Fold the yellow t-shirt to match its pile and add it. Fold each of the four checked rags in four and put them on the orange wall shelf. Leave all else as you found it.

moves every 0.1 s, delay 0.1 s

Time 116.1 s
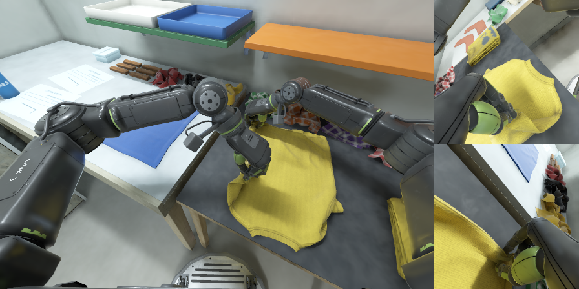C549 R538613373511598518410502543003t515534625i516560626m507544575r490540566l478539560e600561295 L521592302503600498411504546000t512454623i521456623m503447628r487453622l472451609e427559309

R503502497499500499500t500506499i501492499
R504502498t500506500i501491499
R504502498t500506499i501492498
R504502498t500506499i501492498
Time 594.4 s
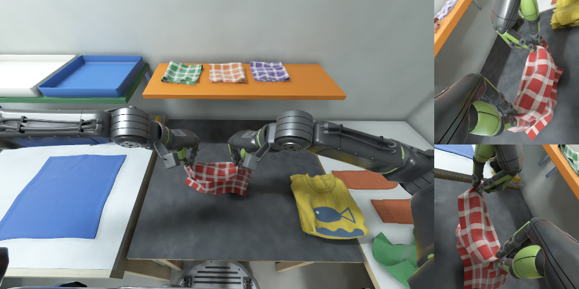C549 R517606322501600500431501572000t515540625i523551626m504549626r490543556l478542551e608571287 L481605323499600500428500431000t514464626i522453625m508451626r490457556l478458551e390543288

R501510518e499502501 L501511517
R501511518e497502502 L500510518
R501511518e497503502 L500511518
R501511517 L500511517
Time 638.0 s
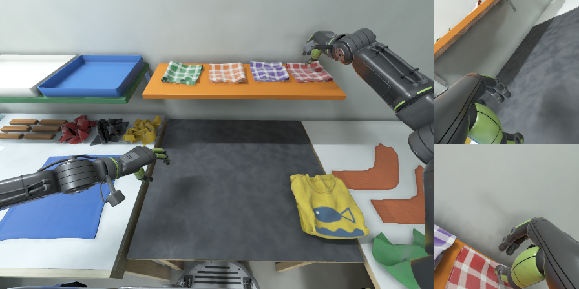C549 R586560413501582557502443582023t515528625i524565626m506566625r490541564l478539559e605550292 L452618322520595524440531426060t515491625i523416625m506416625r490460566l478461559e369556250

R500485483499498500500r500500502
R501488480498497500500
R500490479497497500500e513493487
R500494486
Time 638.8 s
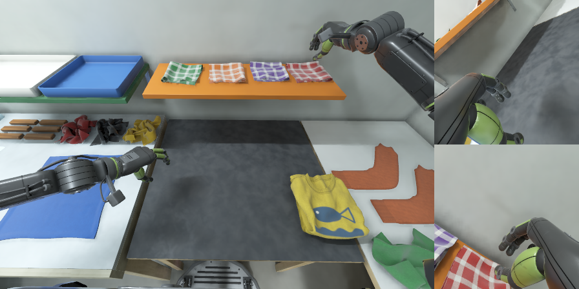C549 R586555404499584554498446584023t515528625i524565625m506565625r490541566l478539560e611548287 L452618323520595524440531426060t515491625i523416625m506416625r490460566l478461559e369556250

hold
R499498498
hold
hold
hold
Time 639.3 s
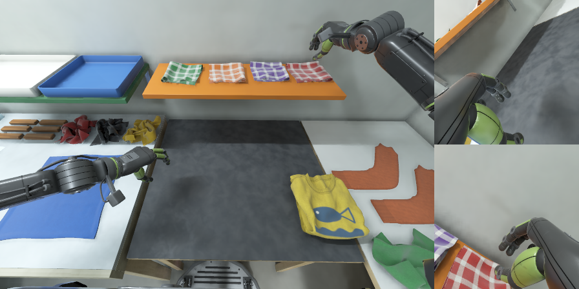C549 R586555404499584554498446584023t515528625i524565625m506565625r490541566l478539560e611547287 L452618323520595524440531426060t515491625i523416625m506416625r490460566l478461559e369556250

R500497491500499500500t500489499i500511500m500511500
R499495482499498500500t500477499i500523500m500523500
R498494473498497500500t500478500i500522500m500522500
R497493466498496500500
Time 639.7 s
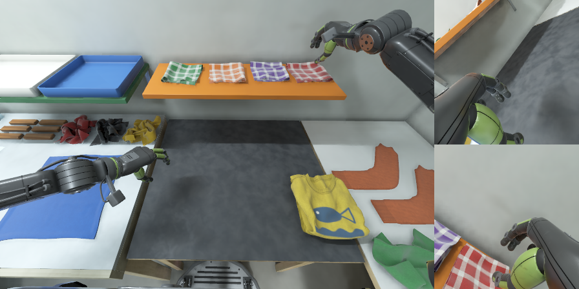C549 R585554398497585553496447585061t515509624i524585626m506585625r490541566l478539560e615547283 L452618322520595524440531426060t515491625i523416625m506416625r490460566l478461559e369556250

R496493463498495500500
R494495463498495500500
R493497464497495500500
R492499465497494500500
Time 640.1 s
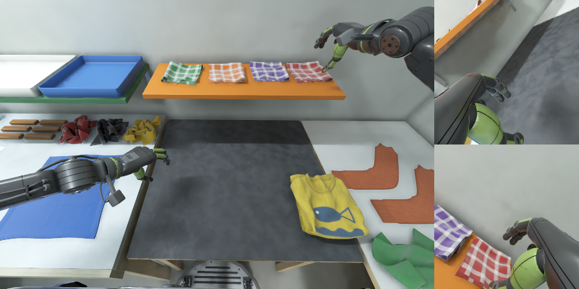C549 R583552383494586550490449586071t515504625i524590625m506589625r490541566l478539560e623548273 L452618323520595524440531426060t515491625i523416625m506416625r490460566l478461559e369556250

R490501465497494499500e512496479
R489503464496494499500
R487503464496494500500
R486505465497493500500
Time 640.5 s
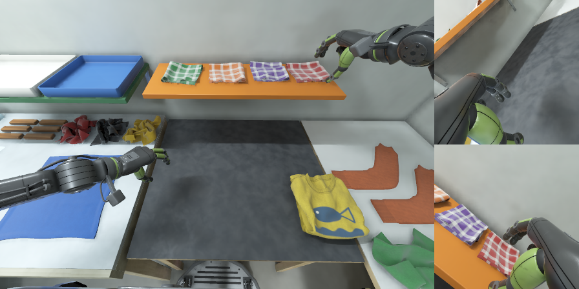C549 R577554366490589545481454587071t515504625i524590625m506589625r490541566l478539560e628547264 L452618323520595524440531426060t515491625i523416625m506416625r490460566l478461559e369556250

R485507466497493500500
R485508468497494499500
R485509471497494499500
R485510473497494499500
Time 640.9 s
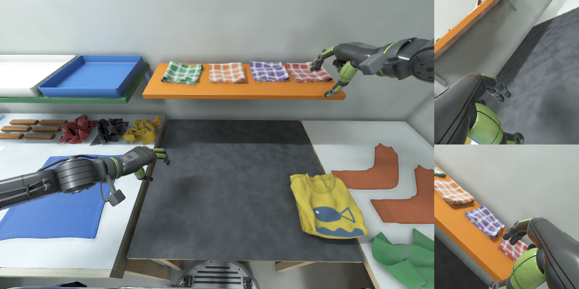C549 R572557354488590541474457586071t515504625i524590625m506589625r490541566l478539560e631548256 L452618323520595524440531426060t515491625i523416625m506416625r490460566l478461559e369557251

R485513474497494499500
R485515474497495499500
R485519476497495500500
R484522477498494500500
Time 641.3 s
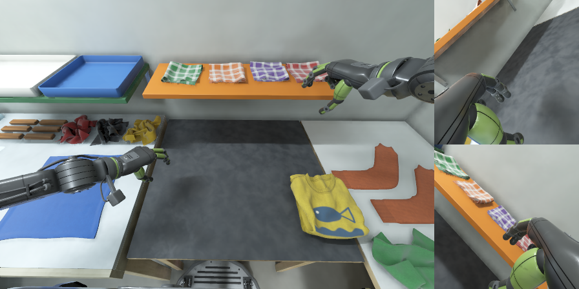C549 R565565343486592537467461586071t515504625i524590625m506589625r490541566l478539560e633549251 L452618323520595524440531426060t515491625i523416625m506416625r490460566l478461559e369557251

R484524478498494499500
R483527479498494499500
R483529481498494499500
R483530482497495499500
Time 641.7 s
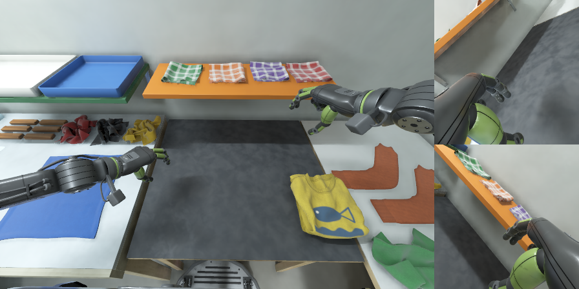C549 R557578333484593532458464583071t515504625i524590625m506589625r490541566l478539560e634551248 L452618323520595524440531426060t515491625i523416625m506416625r490460566l478461559e369557251

R486525486498496499500
R490518490499497500500
R495509494
hold
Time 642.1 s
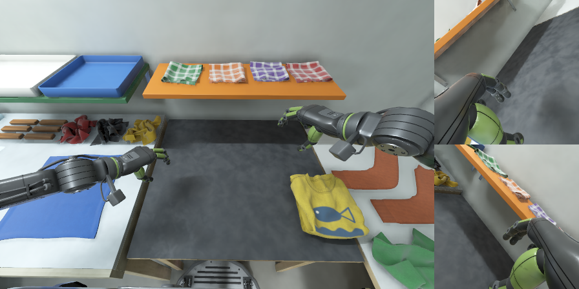C549 R554585330483594530455465582071t515504625i524590625m506589625r490541566l478539560e634553248 L452618323520595524440531426060t515491625i523416625m506416625r490460566l478461559e369557251

R500499499
hold
hold
hold
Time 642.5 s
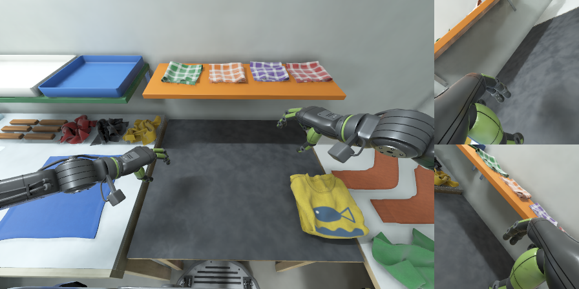C549 R554585330483594530455465582071t515504625i524590625m506589625r490541566l478539560e634553248 L452618323520595524440531426060t515491625i523416625m506416625r490460566l478461559e369557251

hold
hold
hold
hold
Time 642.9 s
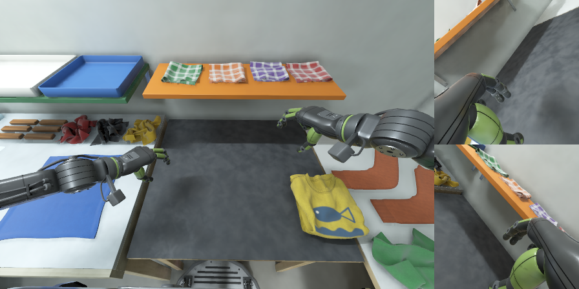C549 R554585330483594530455465582071t515504625i524590625m506589625r490541566l478539560e633553248 L452618323520595524440531426060t515491625i523416625m506416625r490460566l478461559e369557251

done
